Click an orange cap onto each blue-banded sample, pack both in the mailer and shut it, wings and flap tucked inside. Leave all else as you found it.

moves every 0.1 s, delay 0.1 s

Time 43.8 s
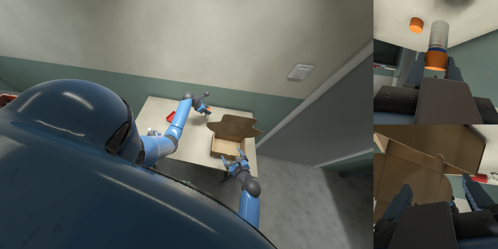C557 R566680317493550586415542468094e547651190 L542680398568572516478499597038e478643313

hold
hold
hold
hold
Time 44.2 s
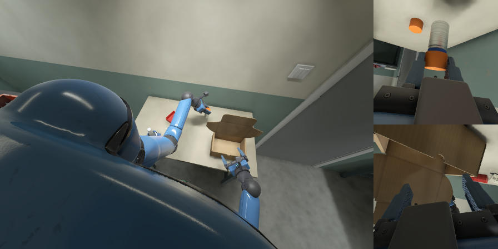C557 R566680317493550586415542468094e546651190 L541680398568572516478500598038e477643313

hold
hold
R505498500499496493500 L495499494502503503500
R510496501497490485490 L489499487505506506500
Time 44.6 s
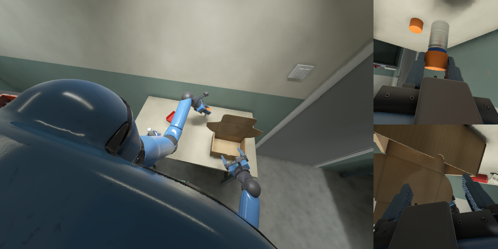C557 R567680317493551586416543467094e546651190 L541680397567572515479499598038e477643313

R517493502496483476500 L482499477508510510500
R523492502495477468483 L476499468510514515500
R527491502495473464500 L471498458510517518500
R529490502496471462476 L469498450510520520500
